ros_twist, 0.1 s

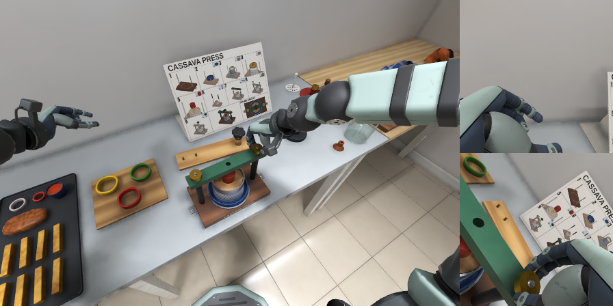R 494 -118 180, -1 0 -100, 84 54 -1, 23, tips 13 21 104, 21 56 105, 5 57 105, -8 34 49. L 551 314 270, 49 -66 -57, -81 -59 -1, 20, tips 13 -17 105, 13 -62 106, 6 -36 62, -8 -34 55. Base. Head -5 50. Camera 131 -5 606, 63 -6 -77, -9 -100 0

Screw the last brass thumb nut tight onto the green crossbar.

right_twist: {linear: {x: 0.000, y: 0.000, z: 0.000}, angular: {x: 0.02, y: 0.00, z: -0.87}}
right_gripper: {position: 0.008}
right_thumb: {thumb_x: 0.000, thumb_y: 0.000, thumb_z: 0.000}
right_index: {index_x: 0.000, index_y: 0.000, index_z: 0.000}
right_middle: {middle_x: 0.000, middle_y: 0.000, middle_z: 0.000}
right_ring: {ring_x: 0.000, ring_y: 0.005, ring_z: -0.015}
left_twist: {linear: {x: 0.000, y: 0.000, z: 0.000}, angular: {x: 0.00, y: 0.00, z: 0.00}}
left_gripper: {position: 0.020}
left_thumb: {thumb_x: 0.000, thumb_y: 0.000, thumb_z: 0.000}
left_index: {index_x: 0.000, index_y: 0.000, index_z: 0.000}
left_middle: {middle_x: 0.000, middle_y: 0.000, middle_z: 0.000}
left_ring: {ring_x: 0.000, ring_y: 0.000, ring_z: 0.000}
cmd_vel: {linear: {x: 0.000, y: 0.000}, angular: {z: 0.00}}
head: {pan: 0.00, tilt: 0.00}
